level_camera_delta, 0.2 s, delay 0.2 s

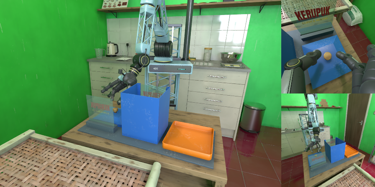R -138 351 915, -51 74 -43, -68 -5 73, 42, tips 0 -32 176, 30 112 167, 0 34 178, -30 112 167. Camera 470, 0 33 95, 100 0 0

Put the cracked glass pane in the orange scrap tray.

R499500499500500500518t500489500i500511491m500506500r500511491
